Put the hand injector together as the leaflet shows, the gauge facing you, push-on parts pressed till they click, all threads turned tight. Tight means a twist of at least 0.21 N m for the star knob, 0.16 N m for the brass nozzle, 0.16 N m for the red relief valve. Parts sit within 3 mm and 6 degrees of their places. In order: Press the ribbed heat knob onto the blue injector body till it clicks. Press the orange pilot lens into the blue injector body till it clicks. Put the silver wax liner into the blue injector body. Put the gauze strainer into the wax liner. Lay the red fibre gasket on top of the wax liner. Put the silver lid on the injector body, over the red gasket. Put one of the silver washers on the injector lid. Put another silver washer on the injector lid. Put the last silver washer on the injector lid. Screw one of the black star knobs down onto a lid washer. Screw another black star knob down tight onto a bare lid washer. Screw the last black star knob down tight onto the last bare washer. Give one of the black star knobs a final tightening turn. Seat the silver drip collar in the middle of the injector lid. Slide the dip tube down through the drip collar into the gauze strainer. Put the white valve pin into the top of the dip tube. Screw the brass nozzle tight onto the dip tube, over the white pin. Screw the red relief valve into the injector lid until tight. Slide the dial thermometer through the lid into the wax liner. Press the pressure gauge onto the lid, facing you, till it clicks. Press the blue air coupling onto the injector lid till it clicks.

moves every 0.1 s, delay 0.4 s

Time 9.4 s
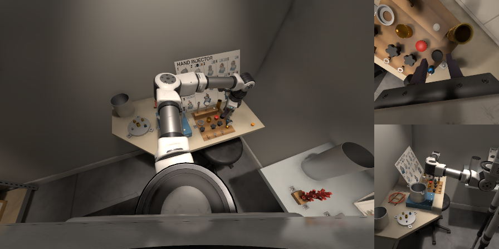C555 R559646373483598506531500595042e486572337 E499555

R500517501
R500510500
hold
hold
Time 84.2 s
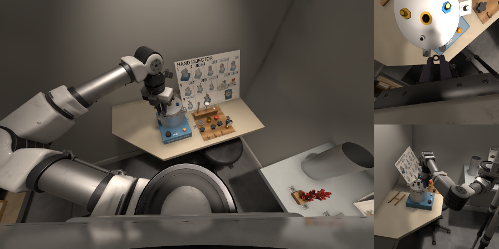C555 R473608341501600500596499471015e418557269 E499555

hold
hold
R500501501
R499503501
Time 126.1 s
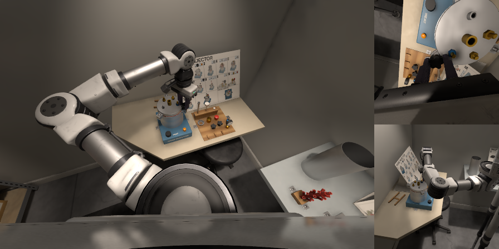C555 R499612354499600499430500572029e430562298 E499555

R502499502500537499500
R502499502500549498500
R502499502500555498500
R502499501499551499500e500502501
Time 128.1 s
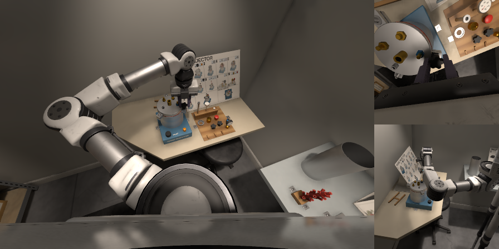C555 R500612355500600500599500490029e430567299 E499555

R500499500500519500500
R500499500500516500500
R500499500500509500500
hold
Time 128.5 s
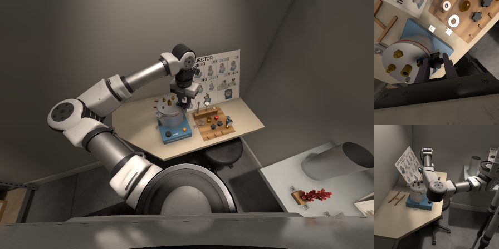C555 R500612354500600500589500455029e430568299 E499555

hold
hold
hold
hold
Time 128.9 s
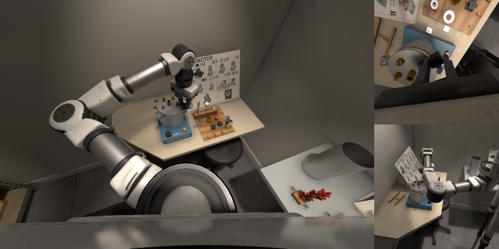C555 R500612354500600500580500440029e430569299 E499555

R500498500
hold
hold
R500498500500500500510
R500498500500500500507
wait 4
R500501500499491500500
R500501500500470500500
R500500500500451500500
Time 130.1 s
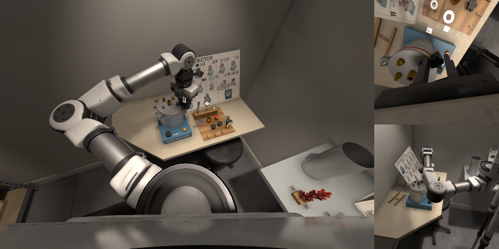C555 R500612355500600500580500440036e430568300 E499555

R500500499500442500500
R500499500500440500500
R500500500500440500500
R500500500500440500500
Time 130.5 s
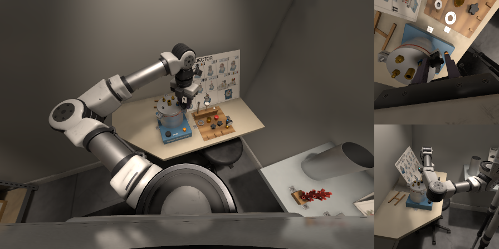C555 R500612354500600500596500472036e430567299 E499555

R500500500500440500500
R500499500500440500500
R500500500500440500500
R500500500500440500500
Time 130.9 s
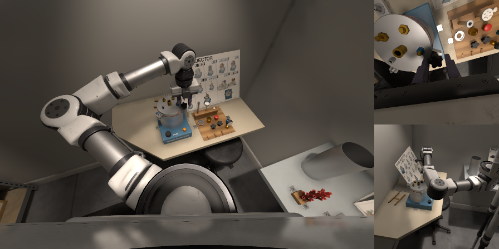C555 R500612354500600500585500553036e430562298 E499555

R500500500500440500500
R500499500500440500500
R500500500500440500500
R500500500500440500500
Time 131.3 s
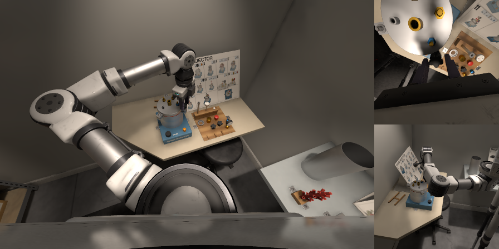C555 R500612354500600499528500596036e430556297 E499555

R500500499500440500500
R500500500500440501500
R500499500500440501500e501496499
R500500500500440500500e500501500
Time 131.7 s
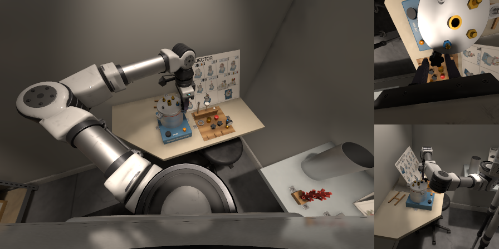C555 R500612355501600499439501579036e431550296 E499555

R500500500500440500500e500499499
R500500500500440501500e499500500
R500500500500440501500
R500500500500440500500e498504500
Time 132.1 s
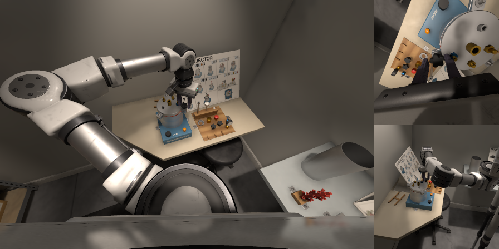C555 R500611355500600500402500517037e432546295 E499555

R499500500500440500500e499503500
R500500500500449500500
R500500500500470501500
hold
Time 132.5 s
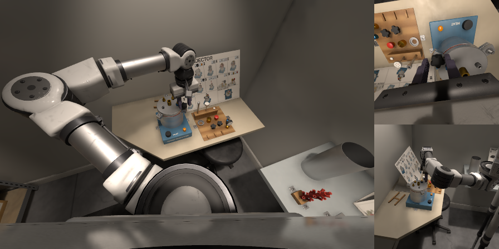C555 R500612355500600499428500431036e433546295 E499555

hold
hold
hold
hold
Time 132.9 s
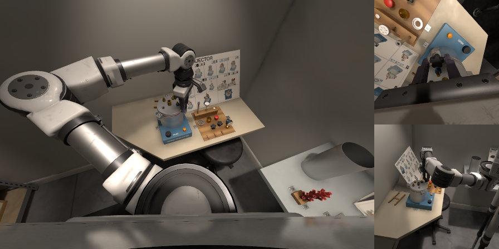C555 R500612354500600499468499405036e433545295 E499555

hold
R500501500
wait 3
R500500500500500500463
hold
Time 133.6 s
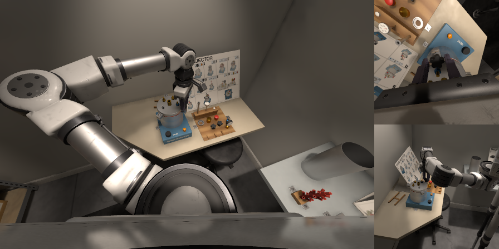C555 R500612354500600499467499405036e433545295 E499555

hold
hold
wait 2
R500500501501509499500
R500500501501530499500
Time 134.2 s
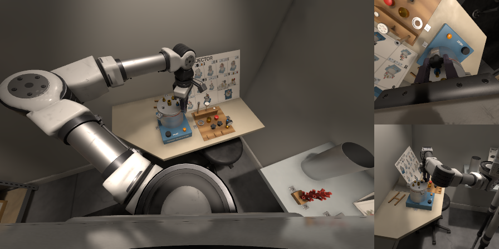C555 R500612354500600499467499405030e433545295 E499555

R500500501501549499500
R500500501501558499500e496520504
R500499502500554499500
R501499502500541499500
R501499502501528499500
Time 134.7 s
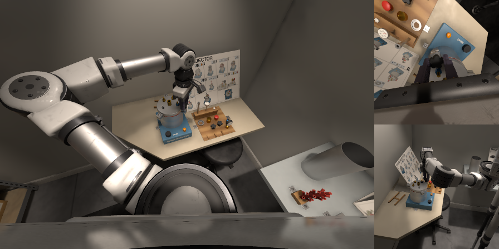C555 R500612354500600499444499417030e432548295 E499555

R501499502501521499500
R501499502501520499500
R501499502501520499500
R501499502501526499500
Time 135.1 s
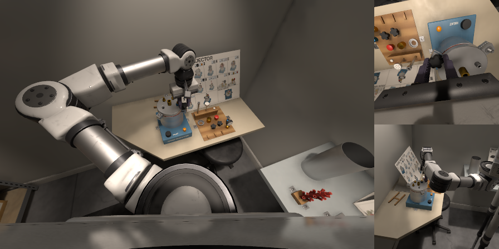C555 R499612354500600499404499472030e431553296 E499555

R501499502500540499500
R501499503500553498500
R502499503500560498500
R502499503500561498500
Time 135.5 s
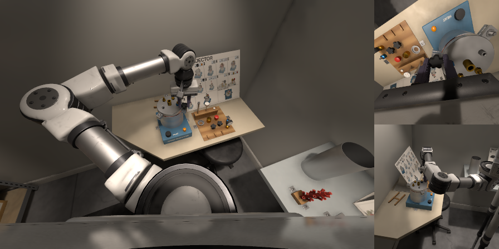C555 R499612354499600499400499496030e431555297 E499555

R502499502500560498500
R503499502500560498500e500517504
R503499502500561499500
R503499502500561499500
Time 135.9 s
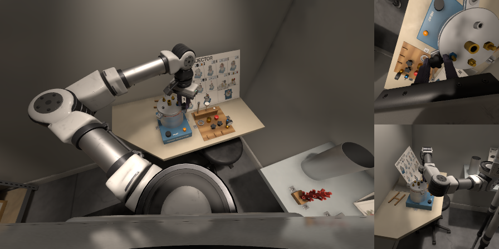C555 R499612354499600499430500571030e430560298 E499555

R503499501499560499500
R503499501499560499500e501502502
R503499500499561499500e501493500
R503499500499561499500
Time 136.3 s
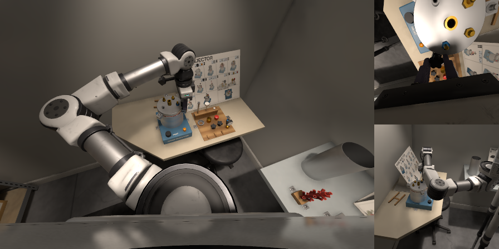C555 R499612355499600500495500600030e430565299 E499555

R503499500499561500500
R502499500499560500500
R502499499500560500500e501494500
R502499499500561500500
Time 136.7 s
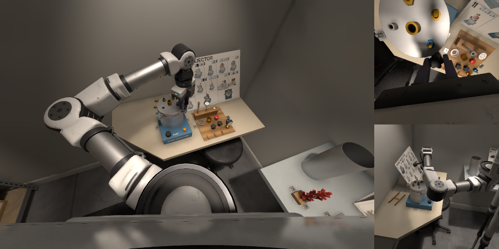C555 R500612355500600500571500571030e430565299 E499555

R501499499500561500500e500499500
R501499499500552500500
R501499500500530500500
R501499500500511500500
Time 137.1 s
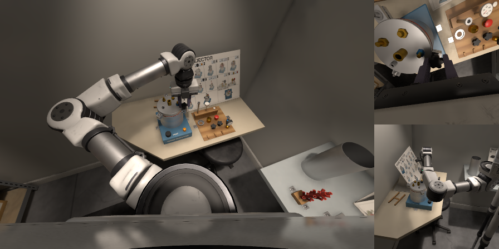C555 R500612355500600500599500485030e430565299 E499555

hold
hold
R501499500500500500510
R501499500500500500507
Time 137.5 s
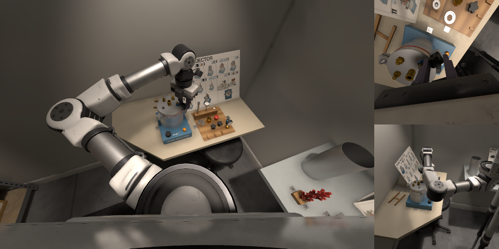C555 R500612354500600500581500441030e430567299 E499555

hold
hold
R499500500500498500500
R499500500500481500500
R500500500500458500500
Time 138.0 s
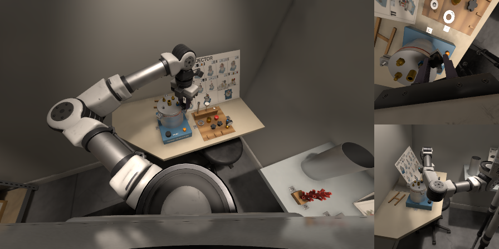C555 R500612355500600500580500440040e430567299 E499555

R500500500500444500500
R500500500500440500500
R500500499500440500500
R500500499500440500500
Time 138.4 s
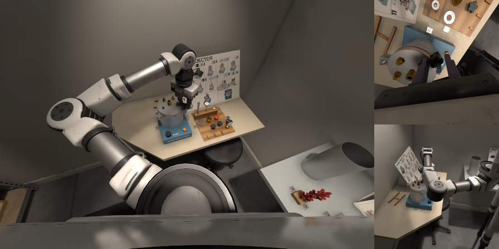C555 R500612355500600500593500464037e430566299 E499555

R500500499500440500500
R500500500500440500500
R500500500500440500500
R500499500500440500500
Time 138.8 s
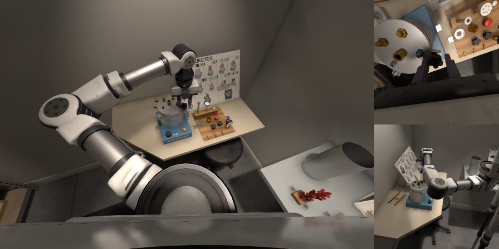C555 R500612354500600500589500545037e430561298 E499555

R500500500500440500500
R500500500500440500500
R500500500500440500500
R500499500500440500500
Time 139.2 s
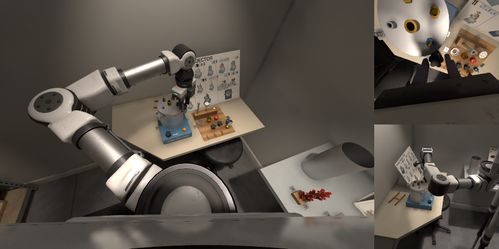C555 R500612354500600500536500593037e431555297 E499555

R500500500500440500500
R500500500500440501500e501493498
R499500500500440501500e500499499
R500500500500441500500
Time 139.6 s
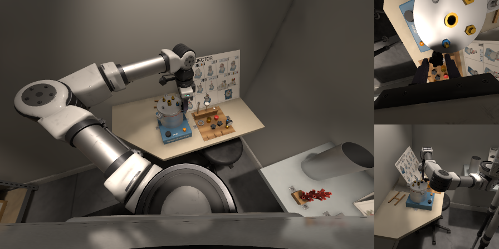C555 R500612354500600499446501584037e432549296 E499555

R500500500500440500500e499501499
R500500499500440501500e499501500
R500500500500440501500e498506501
R499500500500440501500e499501500
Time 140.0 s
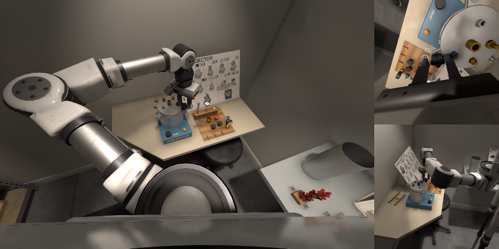C555 R500612354501600499401501517037e433546295 E499555

R500500500500440500500
R500500500500442500500e499502500
R500500500500459501500e498507501
R500500500500481500500
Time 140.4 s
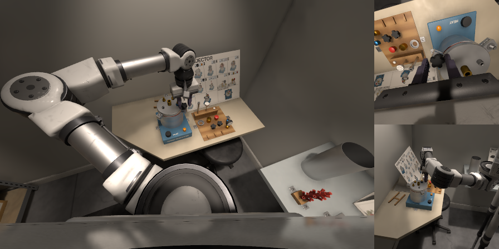C555 R500612354500600499416500446037e432547295 E499555

hold
hold
hold
R500500500500500500463
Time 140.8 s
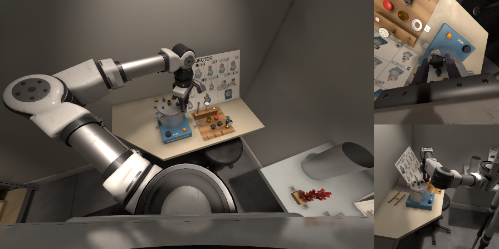C555 R500612354500600499468500405037e432548295 E499555

hold
hold
hold
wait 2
R500500500500508500500
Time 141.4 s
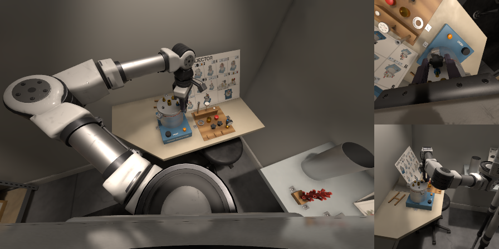C555 R500612354501600499469500405037e432548295 E499555

R500500500500528500500
R500500500500547500500
R499500500500555500500
R499500500500556500500
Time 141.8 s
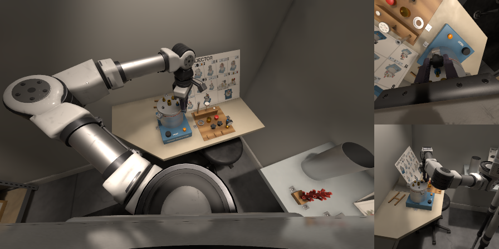C555 R500612354501600500468500405030e432548295 E499555

R499500501500556500500
R499500501500556500500
R500500502500556500500e498517504
R500500502500556500500
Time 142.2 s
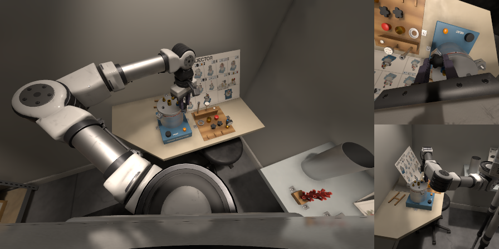C555 R500612354501600500418500442030e431553296 E499555

R500500502500557499500
R500500502500551499500
R501500502500537499500
R501500502500525499500
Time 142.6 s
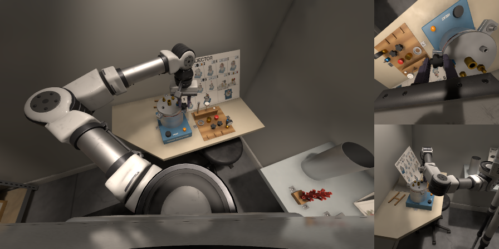C555 R500612354500600499403500526030e430559297 E499555

R501500502500520499500
R501500502500519499500
R501500502500518499500
R501500502500524499500
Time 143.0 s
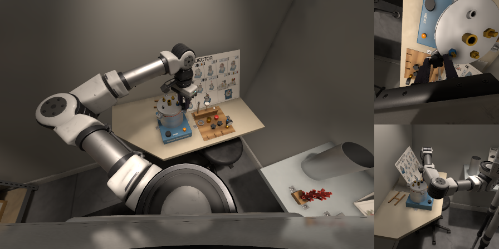C555 R499612354500600499430500571030e430562298 E499555

R502500502500537499500
R502500502500549499500
R502500502500555499500
R502500502499557499500e501497501
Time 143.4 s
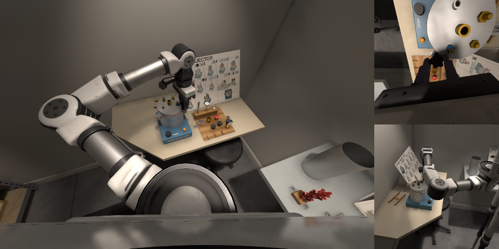C555 R499612354500600500456500590030e430564298 E499555

R502500502499557499500
R502500501499556499500
R503500501500556499500
R503500501500556499500
